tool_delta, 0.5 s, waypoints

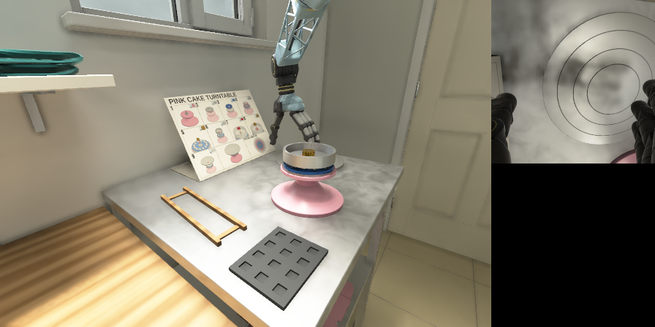R 169 237 870, 10 99 -9, 76 -13 -64, 149, tips 0 -86 178, 30 94 177, 0 87 179, -30 94 177. Base. Camera 315, -2 35 93, 100 4 0

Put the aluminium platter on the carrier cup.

R498500514500500500499t500500498i500489501m500496499r500490501
